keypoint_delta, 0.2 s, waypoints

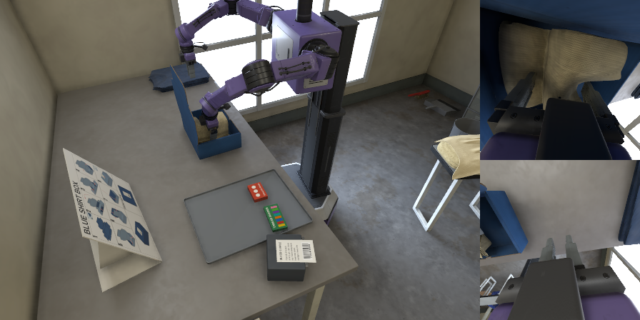R -285 697 1469, 0 100 0, -39 0 92, 24. L -184 838 1166, -16 92 37, -36 -40 84, 94. Base. Camera 894, -3 66 75, 100 5 0

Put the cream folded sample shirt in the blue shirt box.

R500500499 L496493510501500499500500499 B500500500
